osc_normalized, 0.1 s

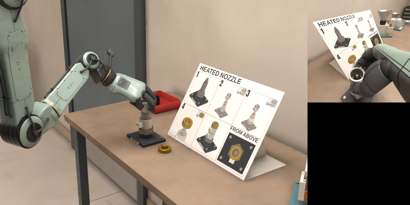R 578 -31 996, 61 9 -79, 14 -99 0, 38, tips 20 27 148, 31 84 150, 8 85 150, -13 52 67. Camera -535 -1095 1561, 69 63 -34, 67 -74 -1

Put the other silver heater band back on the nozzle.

[0.004, -0.001, -0.058, 0.000, 0.000, 0.000, 0.59, 0.000, 0.000, 0.000, 0.000, 0.000, 0.000, 0.000, 0.000, 0.000, 0.000, 0.000, 0.000]
